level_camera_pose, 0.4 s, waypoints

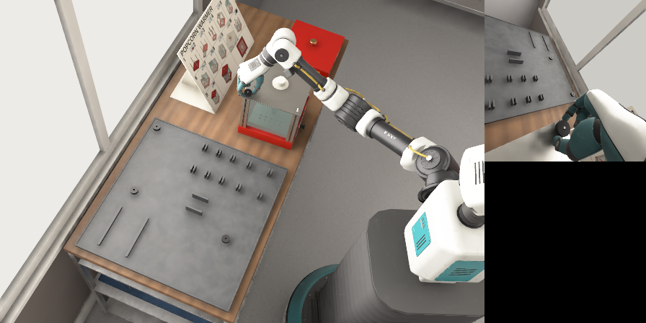R 128 1348 1084, -1 100 0, -94 -1 -35, 16, tips 16 26 124, 15 70 125, 7 45 69, -10 41 63, -21 40 56. Base. Camera 1583, 7 86 51, 100 -8 0
R532837521499600500406499465016t500500500i500500500m500500500r500500500l500500500 B500500500

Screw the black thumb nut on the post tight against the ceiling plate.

R532837521499600500406499465003t484510499i515490499m500500499l500500499
